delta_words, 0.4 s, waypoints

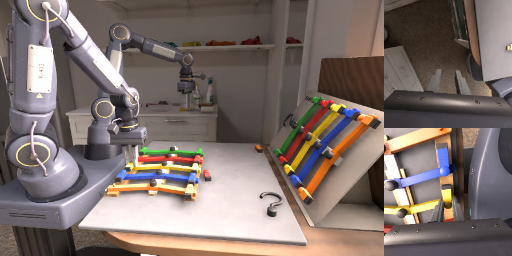R -213 321 714, 0 100 1, -99 0 12, 17. L -28 206 1149, 0 100 0, -45 0 -89, 30. Base. Camera 1190, -1 27 96, 100 2 0

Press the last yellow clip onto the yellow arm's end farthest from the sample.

R down 4 away 1 cw 1 close 17 L right 9 down 3 near 7 ccw 3 B500500500
